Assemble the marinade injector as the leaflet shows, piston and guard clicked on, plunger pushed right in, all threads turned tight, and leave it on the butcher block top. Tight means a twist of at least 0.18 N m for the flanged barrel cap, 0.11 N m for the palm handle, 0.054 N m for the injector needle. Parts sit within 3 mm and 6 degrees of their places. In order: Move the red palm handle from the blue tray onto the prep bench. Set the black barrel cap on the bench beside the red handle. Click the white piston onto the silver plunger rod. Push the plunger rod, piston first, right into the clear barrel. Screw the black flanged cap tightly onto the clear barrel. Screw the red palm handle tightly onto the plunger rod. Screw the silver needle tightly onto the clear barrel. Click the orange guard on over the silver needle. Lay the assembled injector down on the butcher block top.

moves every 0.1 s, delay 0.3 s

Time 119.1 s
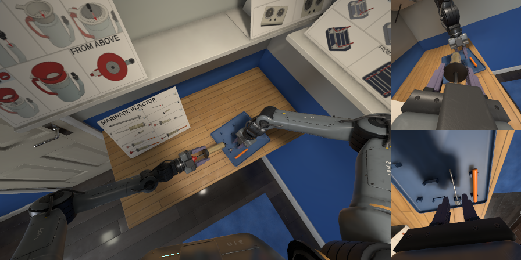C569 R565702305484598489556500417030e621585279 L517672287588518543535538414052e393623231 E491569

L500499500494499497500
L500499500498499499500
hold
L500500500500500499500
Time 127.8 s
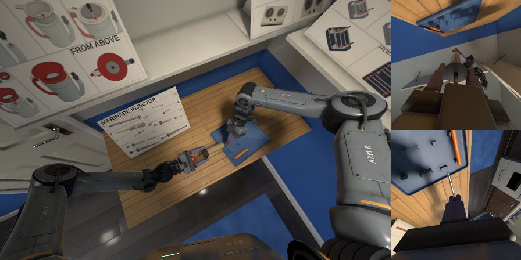C569 R549681301486586450547461420003e602580292 L516672286588518544467457584052e397611251 E491569

hold
hold
hold
R500500500501500500500 L500499500497499497500
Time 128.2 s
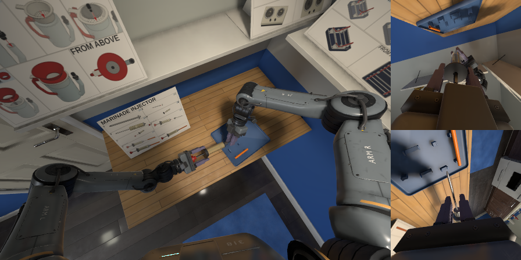C569 R549681301486586450547461420027e602580292 L516672287588518544467457584052e398611251 E491569

R500500500503501501500 L500500500480496489500
R499500500506501503500 L500500500462493480500
R498500499507501504500 L500499500454491477500
R498500500507502504500 L500499500453490476500e495508488
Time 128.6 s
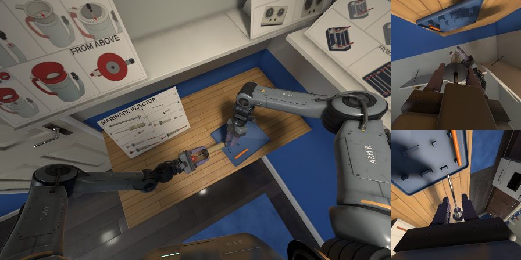C569 R549681301485586451547463420030e602580292 L516672287588518544464464586052e398611251 E491569

R498500500507502503500 L500499500453490476500
R498500500507501503500 L500499500453490476500
R498499500507501504500 L500500500453490476500
R499500500507502504500 L500500500453490475500e498507488
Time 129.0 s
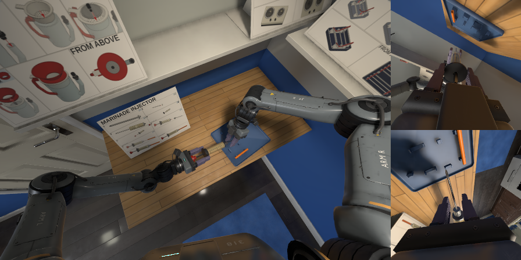C569 R548681301480590461546474415030e610579288 L516672287588518544453540579052e395614246 E491569

R499500501507502504500 L500499500452490475500
R497500501507501504500 L500499500452491476500
R498500500507501504500 L500499500453491476500
R498499500507502504500 L500499500453490476500
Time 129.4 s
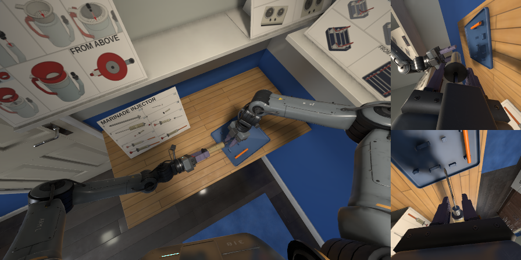C569 R547681301473592473545487412030e618579283 L516672287588518544475596511052e393619238 E491569

R498499500507502503500 L500500500452490476500e499507488
R498500500507501503500 L500499500452491475500
R498500500508501504500 L500499501453491475500
R499500500507502504500 L500500500453490476500
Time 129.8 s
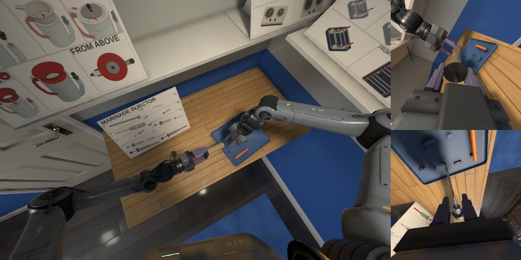C569 R547681301468593482544498410030e622579279 L516672287588518543508586449052e393622233 E491569

R499500500507502504500e510498490 L500499499452490476500e501507489
R498499500507501504500 L500499500452491476500
R498499500507501504500 L500499501453491476500
R498500500507502503500 L500500500453490476500
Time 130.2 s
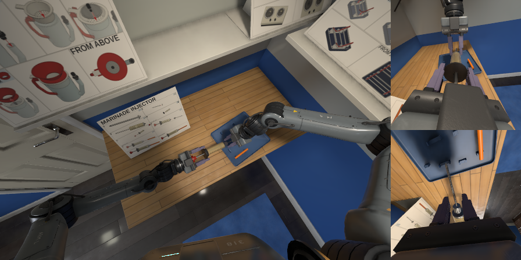C569 R546681301463593495542511410030e628579274 L516672287588518543542511410052e393626227 E491569

R498500500507502503500 L500499500452490475500e503507488
R498499500507501504500 L500499500452490475500
R499499500507501504500 L500500500453491476500
R498499500508502504500 L500500499453491476500
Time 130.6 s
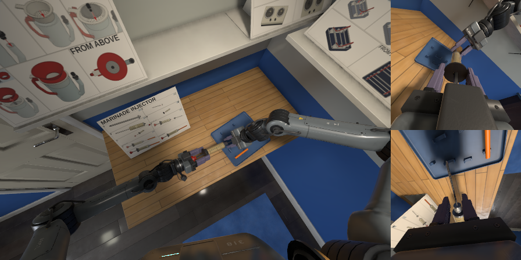C569 R545680301458591505539523411030e632580269 L516672287588517543543435438052e394629221 E491569

R498499501508502504500 L500499501452490476500e505507488
R498499500507501504500 L500499500452490476500
R498499500507501504500 L500499501453490475500
R498500500507501503500 L500500500456491477500e506507489
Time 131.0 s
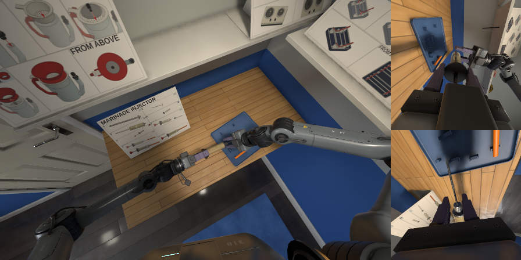C569 R544680301454587515535534413030e635580265 L516672287588518543521402497052e396632217 E491569

R500500500504501502500 L500500500473494486500
L500499501491498495500
hold
R500500500500500500492
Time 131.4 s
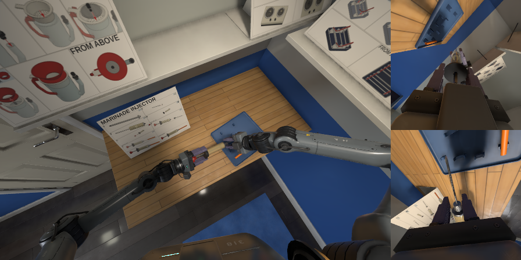C569 R543680301450583524532544416030e638582261 L516672287588518544486421560052e398635211 E491569

L500499500
hold
hold
hold
R500500500500500500492
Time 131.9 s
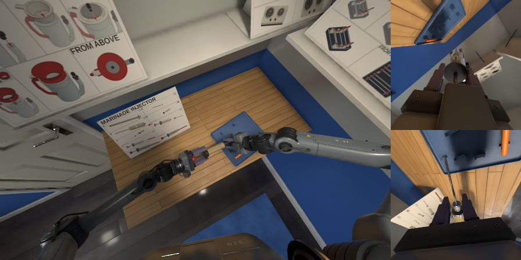C569 R544680301449583525532545416030e638582260 L516672287588518544484424563052e399635211 E491569

hold
R500500501500500500493
hold
R500500500500500500493
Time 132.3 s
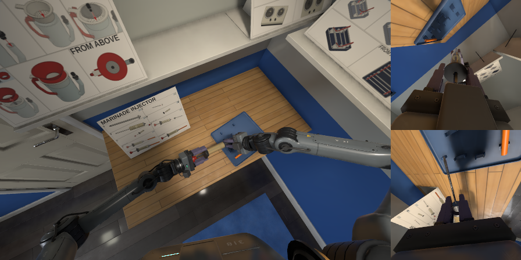C569 R544680301449583525532545416017e638582260 L516672287588518544484424563052e399635211 E491569

hold
R499499500
R498499499 L500499500504501501500
R497500499497500499500 L500499500521504510500
R498500499494499497500 L501500500538508519500
R499499500493498497500 L501499501546510522500e494492514
R499500499493498497500 L501499501548510523500
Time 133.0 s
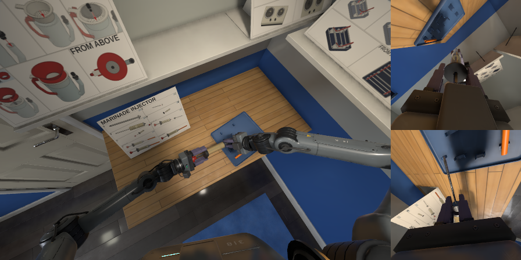C569 R543680301450583524532544416017e638582260 L516672287588518544488419558052e398635211 E491569

R499500499492499496500 L501500500549510524500
R499500499492499496500 L501500500548510524500e495492515
R499500499493498497500 L501499500548510524500
R499500499493498497500 L501499500548510524500
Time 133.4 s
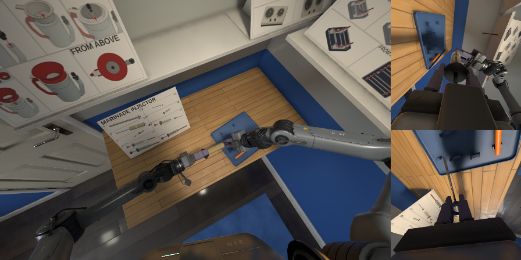C569 R543680301454588515536533413017e635581264 L516672287588517544523403491052e396632216 E491569

R499500499493499497500 L501500500548510524500
R499500499493499497500 L501500501548510524500e497491517
R500500499492498496500 L501500501548510524500
R499499499492498496500 L501500501548510524500
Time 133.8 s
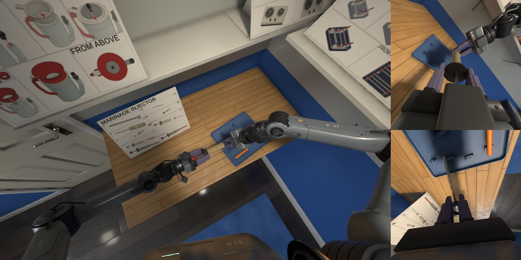C569 R543680301459591504539521411017e632580269 L516672287588517544546448428052e394629221 E491569

R499499499493499497500 L501500501548510524500
R499499499493499497500 L501500500548510524500
R500500499492498496500 L501500500548510524500e499491516
R500500499492498496500 L501500501548510524500
